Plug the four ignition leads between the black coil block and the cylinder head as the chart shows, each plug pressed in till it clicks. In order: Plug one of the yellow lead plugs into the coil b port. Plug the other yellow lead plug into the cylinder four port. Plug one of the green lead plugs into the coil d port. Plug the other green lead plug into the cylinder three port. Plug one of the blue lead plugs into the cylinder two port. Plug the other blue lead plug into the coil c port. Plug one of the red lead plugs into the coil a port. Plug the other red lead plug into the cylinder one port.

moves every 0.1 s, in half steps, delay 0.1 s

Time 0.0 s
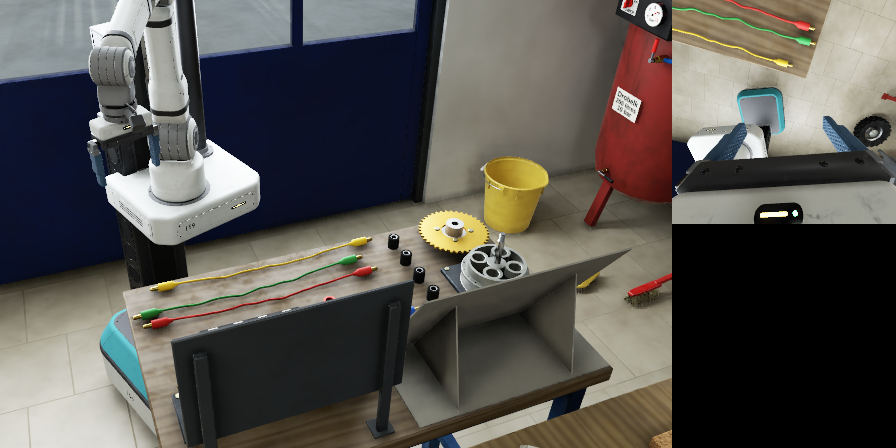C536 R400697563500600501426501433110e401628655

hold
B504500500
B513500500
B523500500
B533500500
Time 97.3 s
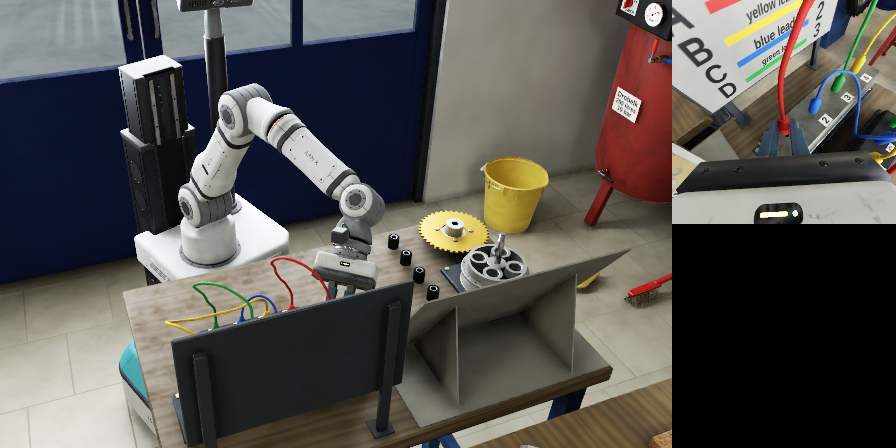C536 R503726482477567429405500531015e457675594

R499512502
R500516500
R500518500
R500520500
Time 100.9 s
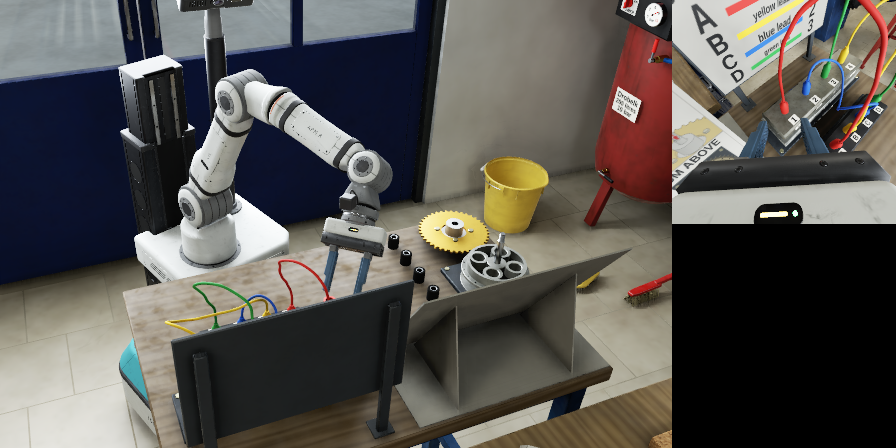C536 R508716498478570432405500531051e454670603

R508474524
R502488511
hold
R500500500
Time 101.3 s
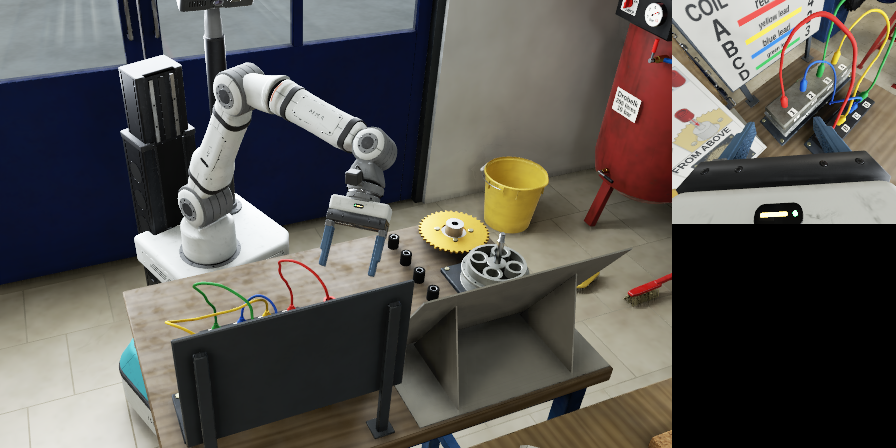C536 R510710504478570432405500531082e453669606

hold
hold
hold
hold
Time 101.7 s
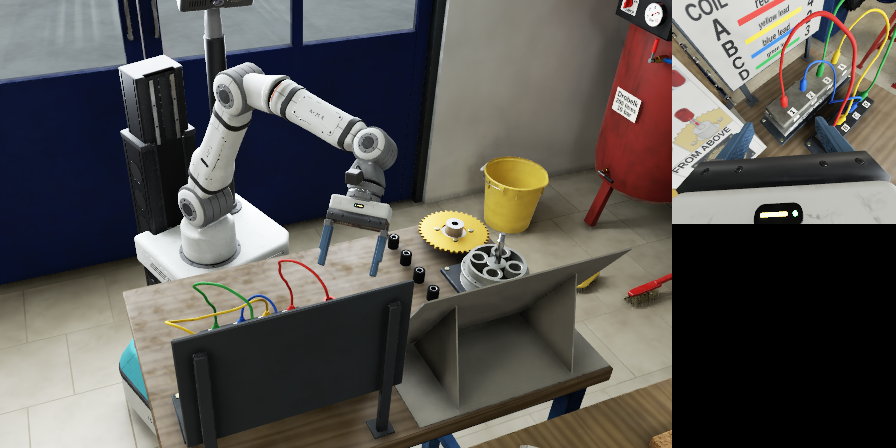C536 R510710505478570432405500531088e453669606

hold
hold
hold
hold
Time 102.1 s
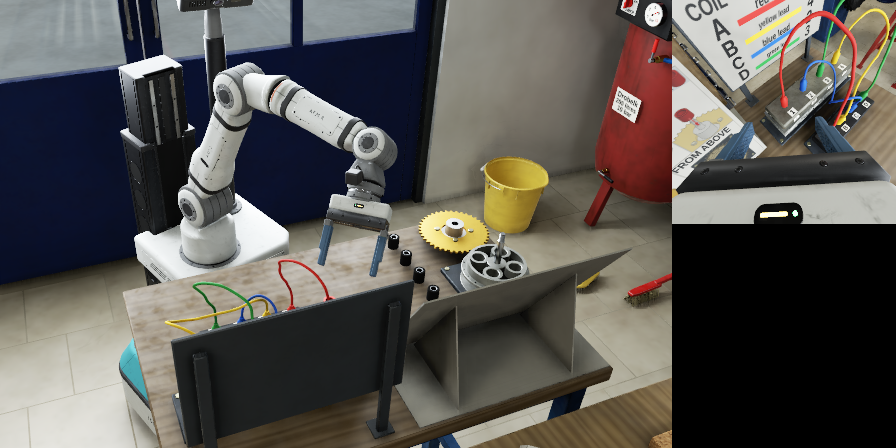C536 R510710505478570432405500531088e453669606

done
